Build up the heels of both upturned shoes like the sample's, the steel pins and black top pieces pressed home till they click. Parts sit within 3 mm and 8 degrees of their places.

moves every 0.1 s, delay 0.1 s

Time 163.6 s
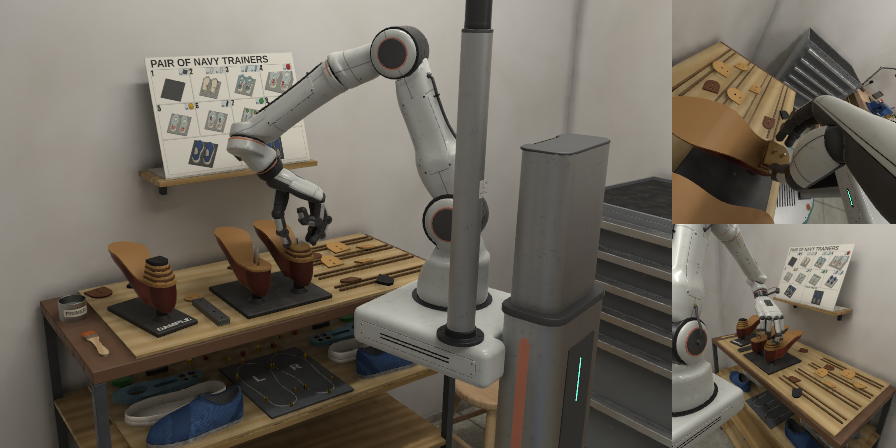C517 R475644673500600500590500544044t521534677i534599678m509599678r486558590l470555584e529528620

Rr500500503
Rr500499502
Rr500499502
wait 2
R501493500
R503487500500501500500
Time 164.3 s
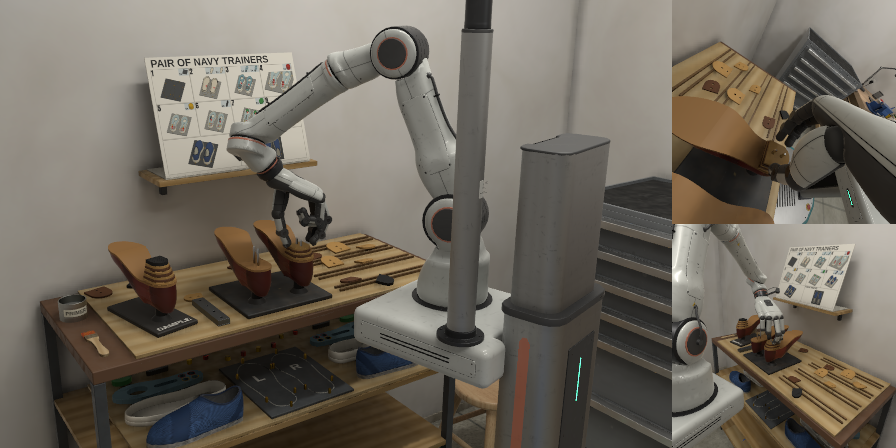C517 R475644673500600500590500544044t521534677i534599678m509599678r486557594l469556584e529528620

R510481500500507500500
R519480501501513499500
R529486507501519498500
R537497514500524497500
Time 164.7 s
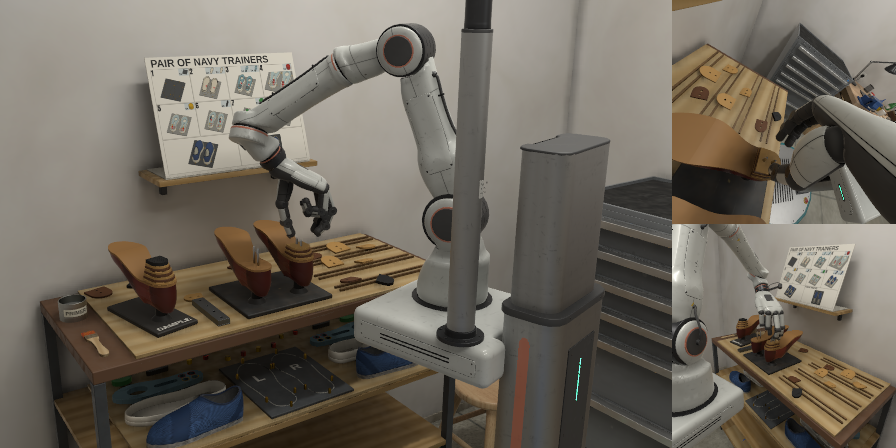C517 R479637674501600500594499535044t521534677i534599678m509599678r486557594l469556584e533527619

R538509520500527496500
R535519524500527496500
R530529526500526496500
R526535526500525496500
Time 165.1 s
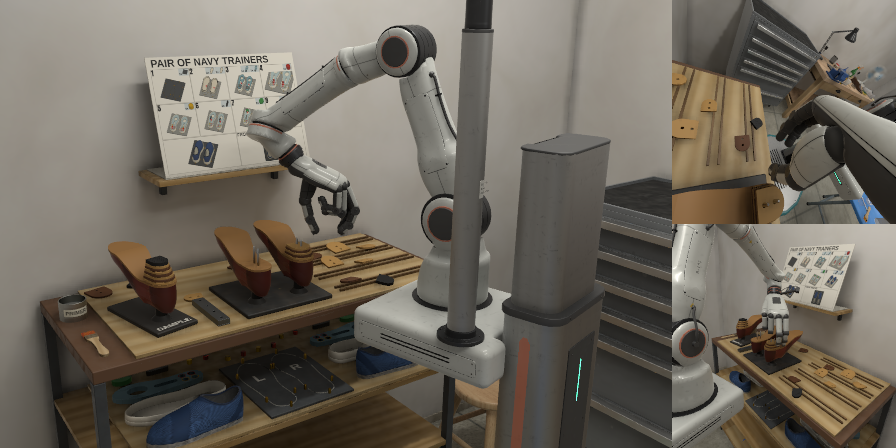C517 R494640681505600499600495497044t521534677i534599678m509599678r486557594l469556584e532528626

R522540523499524496500
R519542519499521497500
R515541514500517498500
R510537509501512499500
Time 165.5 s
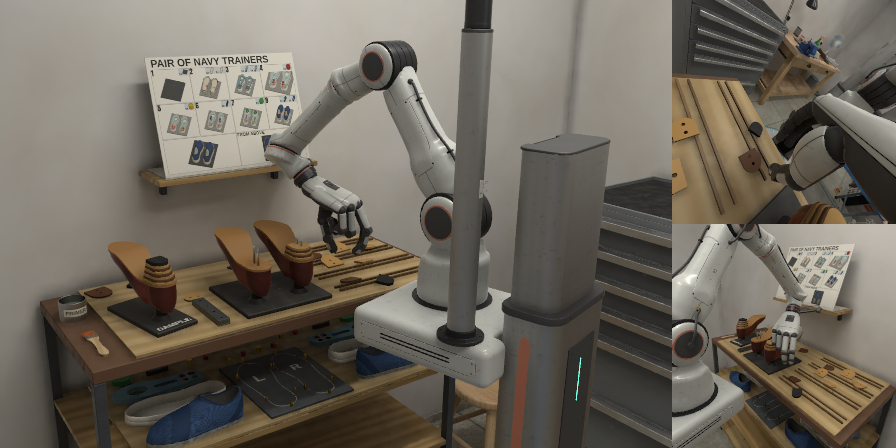C517 R504657691510599495591488461044t521534677i534599678m509599678r486557594l469556584e524538643

R506527504501507500500
R504516500500503501500
R502506499500501501500
hold
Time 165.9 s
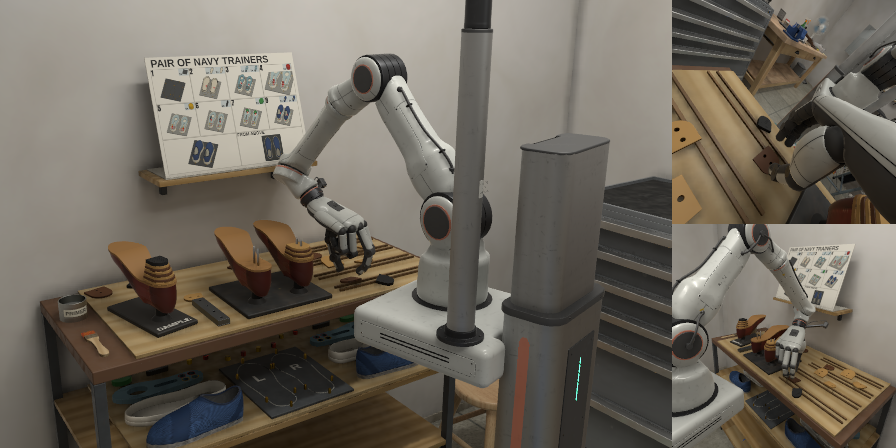C517 R507670694511599493585487449044t521534677i534599678m509599678r486557594l469556584e521544651

hold
R501499500
Rt500499500i500501500
R501499500500497501500
R501499500499493501500
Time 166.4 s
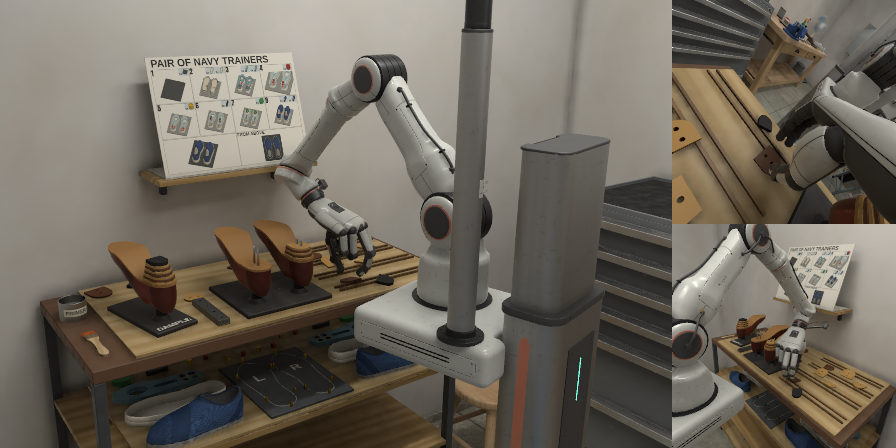C517 R507671694510599494586488451045t521533677i534600678m509599678r486557594l469556584e521544651

R500497501498488502500
R500494502497483503500
R500492503496478504500
R499492503495476504500
